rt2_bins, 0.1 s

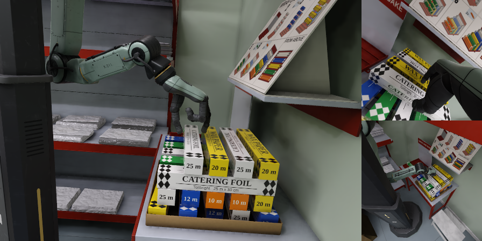R 229 -370 1000, 7 -8 -99, 61 -79 11, 34, tips 19 19 149, 20 93 150, 8 52 90, -13 49 80. Base. Camera -382 -790 1210, 77 59 -25, 62 -78 7

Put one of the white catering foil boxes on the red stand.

0 128 128 120 128 129 127 179 128 128 128 128 128 128 128 128 128 128 128 128 128 128 128
